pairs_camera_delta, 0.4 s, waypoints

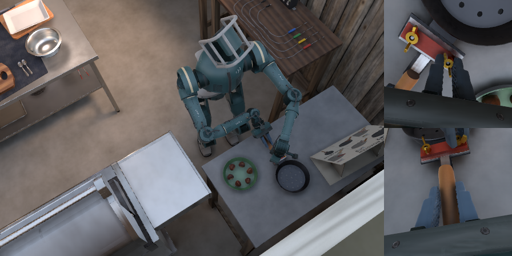R 447 94 2014, 48 85 22, -84 52 -17, 23. L 475 180 1968, 6 41 91, -54 78 -32, 13. Base. Camera 2849, -6 -41 -91

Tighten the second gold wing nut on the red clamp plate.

R: position x=+0 y=+0 z=+1 rotation rx=-0.2 ry=-0.6 rz=-1.1 grip=-23 | L: position x=+0 y=+0 z=+0 rotation rx=+2.8 ry=+21.9 rz=+47.0 grip=-13 | base forward=+0 left=+0 turn_left=+0.0
